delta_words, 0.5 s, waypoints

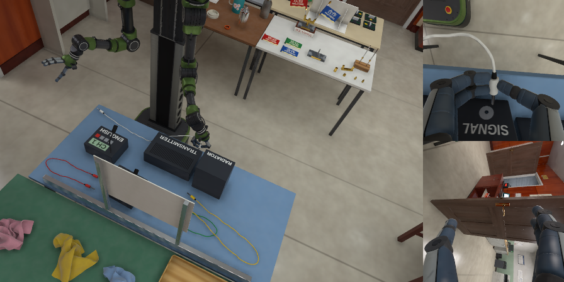R -717 1343 1435, -72 26 -65, -19 -97 -17, 126, tips 0 -75 146, 12 74 147, -12 74 147. L 184 1601 1191, 1 100 1, 91 0 -40, 9, tips 0 14 129, 12 -12 130, -12 -12 131. Base. Camera 1631, 13 78 61, 99 -16 0

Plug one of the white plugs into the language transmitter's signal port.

R right 0 tipaway 0t500500500i500500500m500500500 L left 14 near 12 tipnear 1 cw 4 tipleft 1 close 9t500494497i500507496m500505498 B500500500
